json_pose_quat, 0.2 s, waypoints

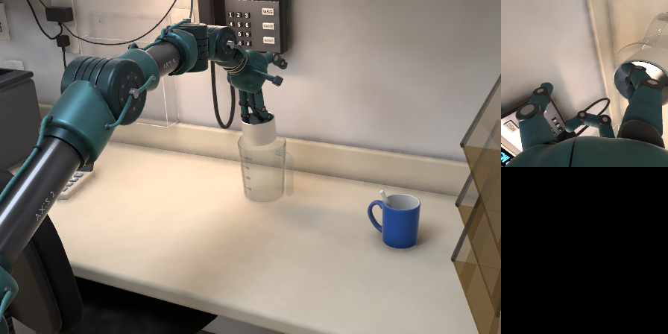R 976 -10 282, 78 -12 -61, -57 25 -78, 126, tips 0 -64 145, 35 64 147, 12 74 147, -12 99 132, -35 -22 98. Camera -410 -696 765, 80 43 -41, 46 -89 -5
{"arm": {"position": [0.976, -0.010, 0.282], "rotation": [0.314, -0.528, 0.726, -0.309], "gripper": 0.126, "thumb": [0.000, -0.064, 0.145], "index": [0.035, 0.064, 0.147], "middle": [0.012, 0.074, 0.147], "ring": [-0.012, 0.099, 0.132], "little": [-0.035, -0.022, 0.098]}}

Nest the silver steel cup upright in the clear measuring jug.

{"arm": {"position": [0.983, -0.005, 0.282], "rotation": [0.318, -0.539, 0.718, -0.305], "gripper": 0.125, "thumb": [0.000, -0.063, 0.145], "index": [0.035, 0.052, 0.149], "ring": [-0.012, 0.108, 0.124]}}
